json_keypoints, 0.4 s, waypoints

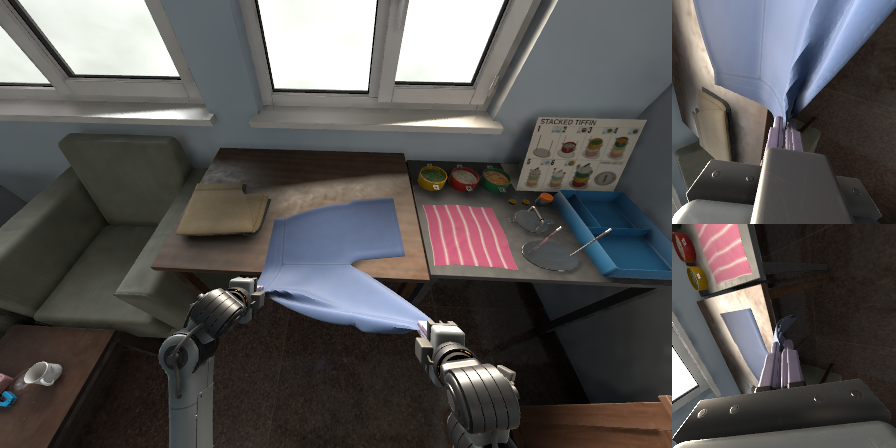R 428 -119 948, 59 16 -79, -76 -20 -61, 4. L 411 308 873, 53 14 -84, -81 -22 -54, 5. Base. Head 18 52. Camera 231 23 1504, 58 19 -79, 31 -95 0
{"right": {"points": [356.8, -138.6, 1042.4, 436.8, -116.5, 955.0, 418.7, -121.3, 940.4]}, "left": {"points": [347.6, 291.2, 973.4, 400.5, 305.3, 866.0, 420.9, 310.8, 879.6]}, "base": [0.0, 0.0, 0.000], "head": [0.315, 0.909]}

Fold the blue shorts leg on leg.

{"right": {"points": [368.7, -134.7, 1066.2, 450.2, -112.6, 980.4, 435.4, -116.7, 967.6]}, "left": {"points": [355.6, 293.7, 988.7, 410.5, 308.4, 882.5, 426.7, 312.8, 893.4]}, "base": [0.0, 0.1, 0.000], "head": [0.313, 0.908]}
